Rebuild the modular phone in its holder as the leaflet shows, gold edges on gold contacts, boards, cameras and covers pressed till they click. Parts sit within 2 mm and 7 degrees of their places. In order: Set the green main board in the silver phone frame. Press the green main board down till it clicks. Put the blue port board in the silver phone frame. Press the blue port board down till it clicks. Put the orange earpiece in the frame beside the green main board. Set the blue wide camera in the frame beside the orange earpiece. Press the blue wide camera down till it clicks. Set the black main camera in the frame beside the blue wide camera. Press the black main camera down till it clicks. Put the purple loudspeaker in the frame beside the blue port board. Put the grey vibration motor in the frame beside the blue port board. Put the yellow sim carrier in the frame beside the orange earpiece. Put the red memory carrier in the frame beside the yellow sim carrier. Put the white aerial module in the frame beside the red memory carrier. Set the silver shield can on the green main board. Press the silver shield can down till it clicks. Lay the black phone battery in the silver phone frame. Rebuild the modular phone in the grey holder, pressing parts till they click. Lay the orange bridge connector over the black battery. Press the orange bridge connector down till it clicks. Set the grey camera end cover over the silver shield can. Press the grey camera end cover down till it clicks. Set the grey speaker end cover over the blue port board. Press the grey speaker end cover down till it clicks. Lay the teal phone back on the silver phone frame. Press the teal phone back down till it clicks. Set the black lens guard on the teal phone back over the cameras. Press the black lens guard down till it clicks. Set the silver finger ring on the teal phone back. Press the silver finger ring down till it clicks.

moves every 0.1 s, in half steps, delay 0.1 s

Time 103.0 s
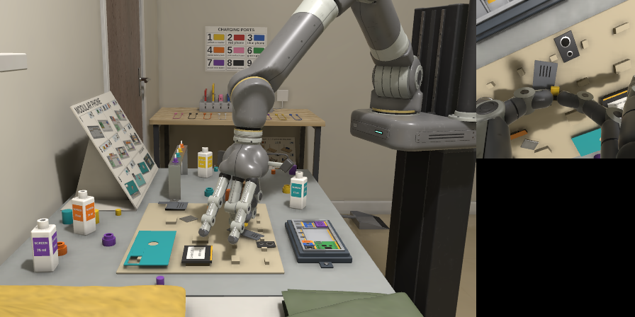C514 R508594488494600493445491417005t500484658i530614666m500512660r470620661e578459532

R592498479503590499500e602500455
R587500481503586499500e596506461
R577502483503574499500e584510467
R563502486501558498500e568512475
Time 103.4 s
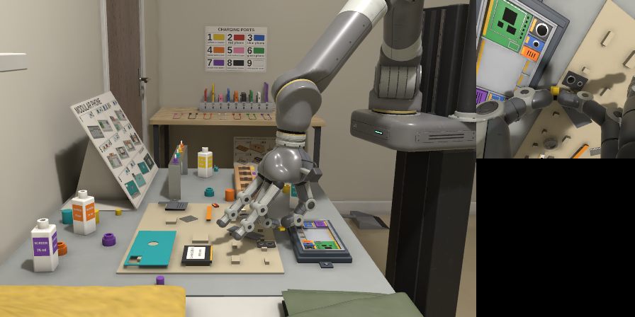C514 R528594483491600499405491469005t500484658i530614666m500512660r470620661e599460524

R539506491500538500500e542512483
R519510495502522501500
R509508500
hold
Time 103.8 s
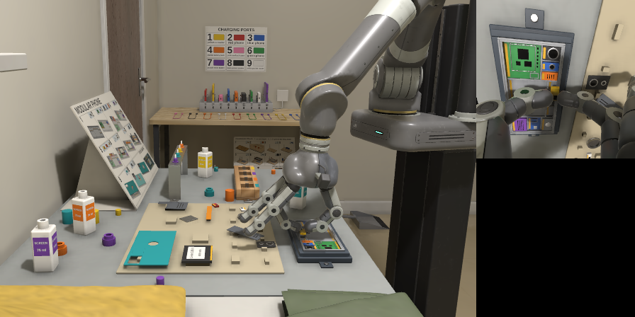C514 R536595482491600502401491495005t500484658i530614666m500512660r470620661e605462521

hold
hold
R500504500496500498500
R500508500
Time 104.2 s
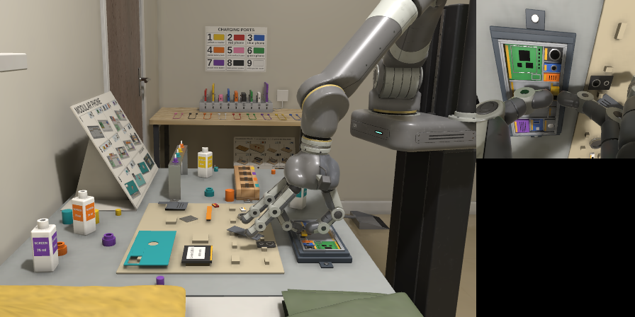C514 R536595482491600502401491494005t500484658i530614666m500512660r470620661e605462521

R499508502496502500500
hold
hold
hold
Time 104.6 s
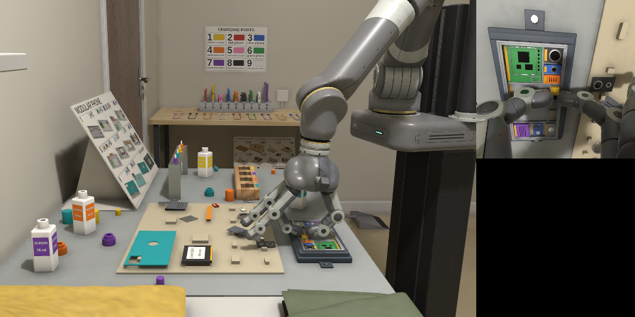C514 R536597482492600500400492496005t500484658i530614666m500512660r470620661e604462521

hold
Ri500503497m500499500
Rt500500499i500501500m500499500
Rt500498500m500502500
Rt500497500m500503500
